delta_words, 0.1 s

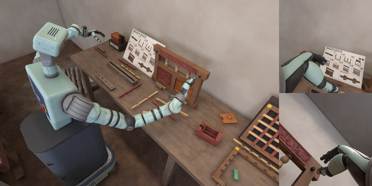R 327 699 770, 75 0 66, 0 -100 0, 23, tips 12 21 106, 22 57 109, 5 58 108. L -302 661 1238, 79 57 -20, -25 0 -97, 69, tips 12 2 105, 20 -80 106, 5 -81 105. Base. Camera 1001, 0 72 69, 100 0 0

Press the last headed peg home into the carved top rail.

R left 24 near 20 tipaway 0 open 43t500476498i499522498m500521498 L right 0 open 1t500500500i500500500m500500500 B500500500
